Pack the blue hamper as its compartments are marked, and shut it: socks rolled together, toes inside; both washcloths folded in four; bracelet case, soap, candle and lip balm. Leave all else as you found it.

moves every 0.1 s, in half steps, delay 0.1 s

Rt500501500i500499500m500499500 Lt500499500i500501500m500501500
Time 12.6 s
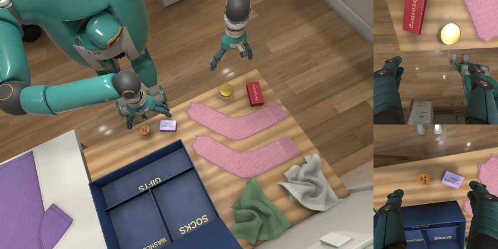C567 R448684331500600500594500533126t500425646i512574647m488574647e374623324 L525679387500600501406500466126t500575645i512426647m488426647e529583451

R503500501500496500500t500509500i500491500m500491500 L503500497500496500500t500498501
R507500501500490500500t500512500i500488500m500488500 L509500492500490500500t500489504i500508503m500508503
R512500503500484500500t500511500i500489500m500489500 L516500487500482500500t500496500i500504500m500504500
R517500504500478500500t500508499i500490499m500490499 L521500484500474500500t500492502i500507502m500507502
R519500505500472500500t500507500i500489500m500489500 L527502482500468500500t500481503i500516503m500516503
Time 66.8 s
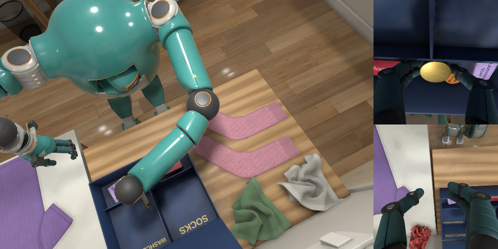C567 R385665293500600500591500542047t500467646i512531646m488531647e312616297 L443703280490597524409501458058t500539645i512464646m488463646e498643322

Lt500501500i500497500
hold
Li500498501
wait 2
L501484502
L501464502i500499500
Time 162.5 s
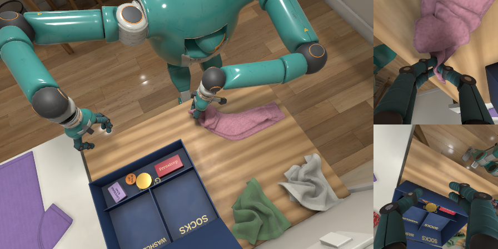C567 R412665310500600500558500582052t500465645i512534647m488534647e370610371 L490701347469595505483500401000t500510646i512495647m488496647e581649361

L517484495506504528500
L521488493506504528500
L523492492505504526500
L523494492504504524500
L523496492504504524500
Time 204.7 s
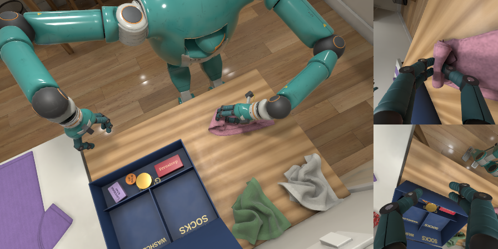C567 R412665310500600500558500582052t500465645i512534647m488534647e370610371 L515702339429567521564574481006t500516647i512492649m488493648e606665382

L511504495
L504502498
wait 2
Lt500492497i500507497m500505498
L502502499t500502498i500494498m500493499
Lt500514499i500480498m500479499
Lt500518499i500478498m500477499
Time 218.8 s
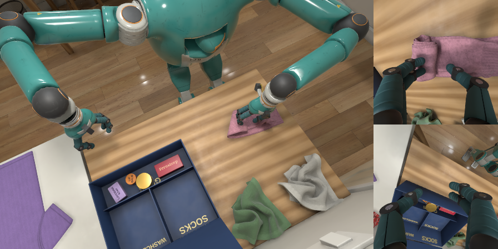C567 R412665310500600500558500582052t500465645i512534647m488534647e370610371 L540703336474596498596526506041t500530646i512471647m488472647e613646384

L502500499499500498500
hold
hold
hold
L500494500500502496500
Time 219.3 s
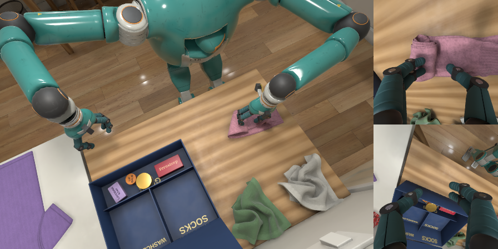C567 R412665310500600500558500582052t500465645i512534647m488534647e370610371 L541703335475597498597525507041t500530646i512472647m488472647e613645383

L500486500500502489500
L498480501501504482500
L494480501500508476500
L488484498500510474500
L482488499499512472500
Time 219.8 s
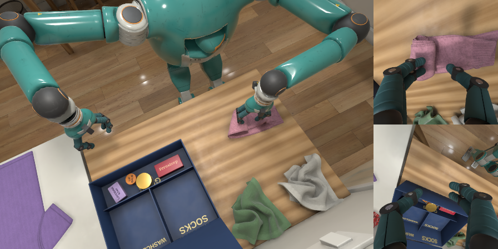C567 R412665310500600500558500582052t500465645i512534647m488534647e370610371 L540699335490600499600510502040t500530646i512472647m488472647e609641378

L476490500500512474500
L470492500499510477500
L470496500499510478500
L470498500500508480500
L467498499499508483500
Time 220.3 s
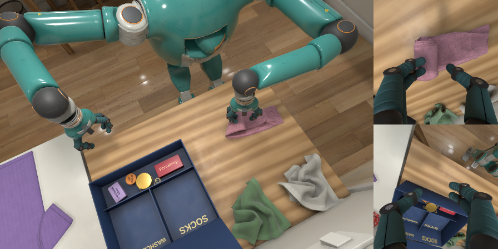C567 R412665310500600500558500582052t500465645i512534647m488534647e370610371 L534697335513599498599487491040t500530646i512472647m488472647e596636367

L467498499498508486500
L476500500500506489500
L483500501499504492500
hold
L497500499
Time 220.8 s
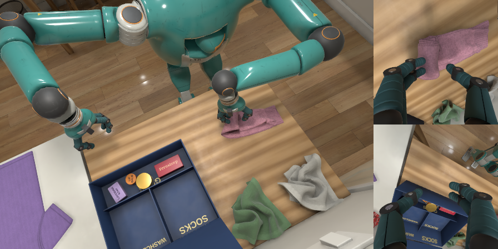C567 R412665310500600500558500582052t500465645i512534647m488534647e370610371 L527696335524597496596476486040t500530646i512472647m488472647e584635361

hold
hold
hold
L489504500501506497500
L478508501500512496500
L474508500499516494500
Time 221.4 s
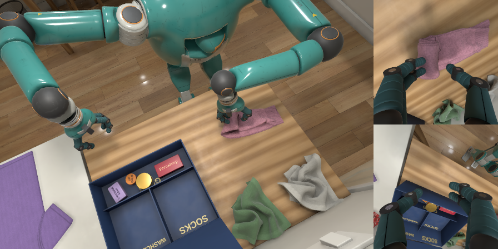C567 R412665310500600500558500582052t500465645i512534647m488534647e370610371 L526697335524597496596475485040t500530646i512472647m488472647e583635361

L476508500498516494500
L485506500498510496500
hold
hold
hold
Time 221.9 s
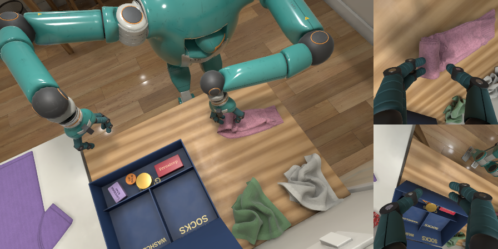C567 R412665310500600500558500582052t500465645i512534647m488534647e370610371 L522698335528596492592471475040t500530646i512472647m488472647e577635359

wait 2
L500508500
L500516500
L500524500
L500528500
L500526500
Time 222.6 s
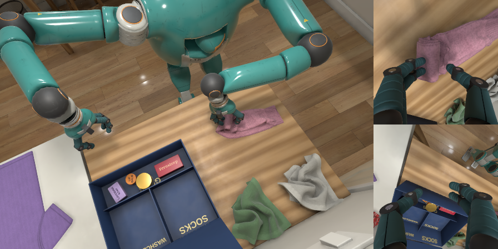C567 R412665310500600500558500582052t500465645i512534647m488534647e370610371 L522702335527596492593471475040t500530646i512472647m488472647e577637359

L500518500
L500510500
hold
Li500499500m500498501
hold
Li500498501
Li500498501
L502506499m500497501
L502508499i500498501
hold
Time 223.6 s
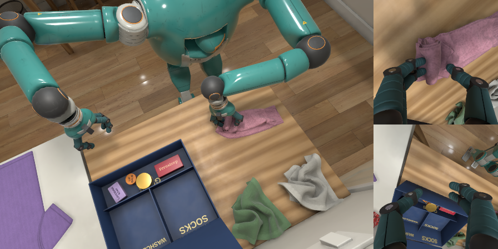C567 R412665310500600500558500582052t500465645i512534647m488534647e370610371 L521705335527596492593472475039t500530646i512473646m488473646e577639359

L500500500i500497501
Lm500496501
hold
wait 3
L504502498500500496500t500495500i500504500m500504500
L506504499499500494500i500505500m500505500
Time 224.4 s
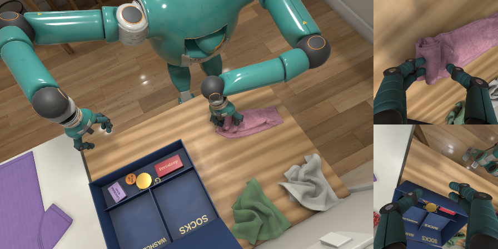C567 R412665310500600500558500582052t500465645i512534647m488534647e370610371 L521705335527596492593472475040t500530646i512472647m488472647e577639359

L504504500499500492500t500495500
L504502500499500492500t500495500i500505500m500505500
L506502499499500492500t500495500i500505500m500505500
L506502499497498493500t500495500i500505500
L504502498497498493500t500495500i500505500m500504500
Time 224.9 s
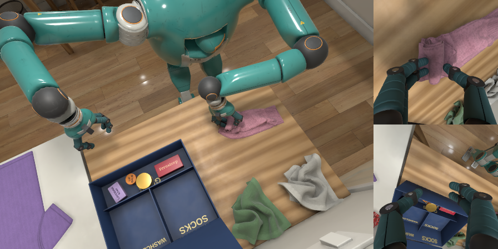C567 R412665310500600500558500582052t500465645i512534647m488534647e370610371 L523705335533594491591466475026t500522646i512479646m488479646e575638358

L504502498498500490500t500495500i500505500m500504500
L504502498497502488500t500495500i500505500m500504500e481490495
L504502498497500488500t500495500i500505500m500504501e478482494
L504502498497500488500t500495500i500505500m500504501
L502502499496500486500t500494500i500505500m500504500e476482495
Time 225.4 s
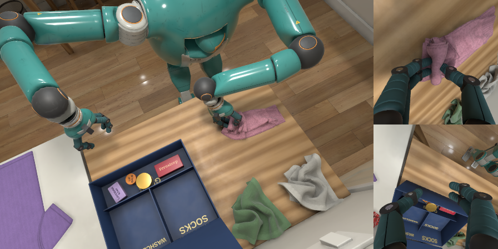C567 R412665310500600500558500582052t500465645i512534647m488534647e370610371 L524705334542590489587457477014t500516646i512485647m488485646e571636357

L502500499t500494500i500505500m500505500
Lt500493500i500506500m500506500
Lt500497499i500506500
Li500508499m500507499
Li500509499m500508499
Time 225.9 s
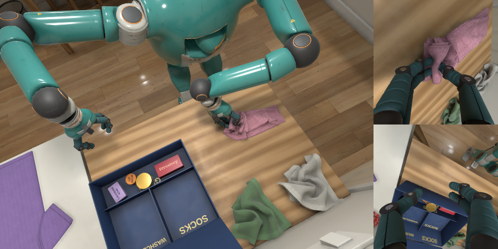C567 R412665310500600500558500582052t500465645i512534647m488534647e370610371 L524705334547587487584451478007t500513647i512488648m488488648e567634356

Li500509498m500508498
Li500509498m500509498
Li500505498m500504498
Lt500491497i500507497m500506498
Lt500487495i500509496m500508496
hold
L502498499502500506500
L502492499503498512500
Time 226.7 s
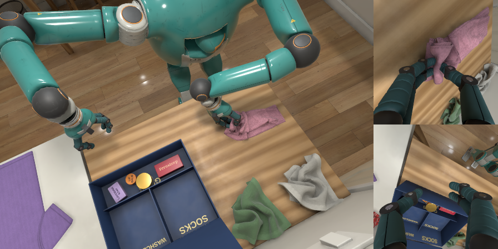C567 R412665310500600500558500582052t500465645i512534647m488534647e370610371 L524705334547587487585452478006t500515647i512493648m488492648e567634356

L504488498504498520500
L504484498507498527500
L506484499508498529500
L507486497506496528500
L506488498506494528500
